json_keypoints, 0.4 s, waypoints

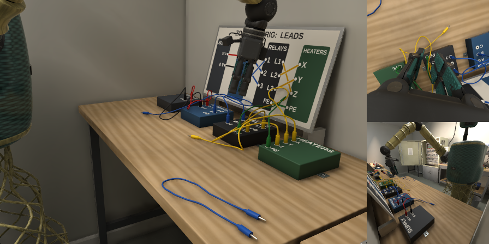R 753 -369 1045, -18 12 -98, 53 85 1, 28. Base. Camera 194 -1133 1230, 42 86 -30, 90 -44 0
{"arm": {"points": [774.9, -383.0, 1162.1, 740.6, -388.8, 1044.8, 766.0, -348.4, 1045.1]}, "base": [0.0, 0.0, 0.000]}

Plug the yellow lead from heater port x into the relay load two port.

{"arm": {"points": [746.5, -360.1, 1150.9, 693.7, -329.8, 1044.8, 731.5, -300.6, 1045.0]}, "base": [0.0, 0.0, 0.001]}
